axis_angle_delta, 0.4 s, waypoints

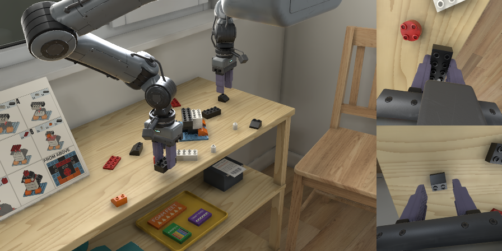R 399 -258 56, 0 1 -100, -15 99 1, 46. L 198 234 46, 0 0 -100, -98 -20 0, 30. Base. Camera -604 938 719, 63 -62 -47, -72 -70 -3

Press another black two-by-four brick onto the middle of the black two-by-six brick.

right position: 0.1 -0.1 0.1
left position: 6.9 -11.6 4.5; rotation: 0.01 0.01 1.00 18.3; gripper: 0.0
base: 0.0 0.0 0.0
